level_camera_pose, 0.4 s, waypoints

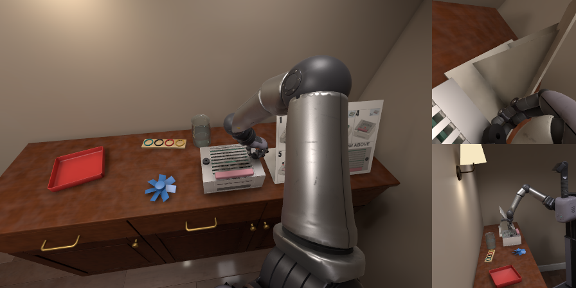R 152 525 452, 0 100 0, 99 0 15, 19, tips 13 24 104, 20 55 105, 5 55 105, -9 34 53. Base. Head -33 46. Camera 1485, 0 72 70, 100 0 0
R538631363500600500599500515019t500500500i500500500m500500500r500500500 B500500500 E500500

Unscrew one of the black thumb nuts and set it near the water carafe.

R538631363500600500556500583004t502515495i499493498m500492497r500500497
